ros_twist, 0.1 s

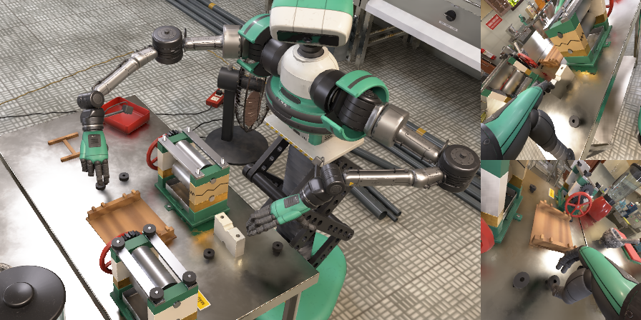R 639 -175 47, 0 0 -100, 41 91 0, 29, tips 15 25 124, 23 69 125, 7 69 125, -10 40 66, -21 39 59. L 360 294 72, 0 0 -100, -82 57 0, 96, tips 15 36 106, 21 -130 107, 4 -130 108, -12 -131 105, -31 -125 84. Base. Camera 1174 1072 1183, -50 -60 -62, -80 60 7

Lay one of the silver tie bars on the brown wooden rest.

right_twist: {linear: {x: -0.097, y: 0.077, z: 0.171}, angular: {x: -0.01, y: 0.00, z: -0.59}}
right_gripper: {position: 0.025}
right_thumb: {thumb_x: 0.000, thumb_y: 0.000, thumb_z: 0.000}
right_index: {index_x: 0.001, index_y: -0.010, index_z: 0.006}
right_middle: {middle_x: -0.005, middle_y: -0.010, middle_z: -0.004}
right_ring: {ring_x: 0.000, ring_y: 0.000, ring_z: 0.000}
right_little: {little_x: 0.000, little_y: 0.000, little_z: 0.000}
left_twist: {linear: {x: 0.000, y: 0.000, z: 0.000}, angular: {x: 0.00, y: 0.00, z: 0.00}}
left_gripper: {position: 0.096}
left_thumb: {thumb_x: 0.000, thumb_y: 0.000, thumb_z: 0.000}
left_index: {index_x: 0.000, index_y: 0.000, index_z: 0.000}
left_middle: {middle_x: 0.000, middle_y: 0.000, middle_z: 0.000}
left_ring: {ring_x: 0.000, ring_y: 0.000, ring_z: 0.000}
left_little: {little_x: 0.000, little_y: 0.000, little_z: 0.000}
cmd_vel: {linear: {x: 0.000, y: 0.000}, angular: {z: 0.00}}
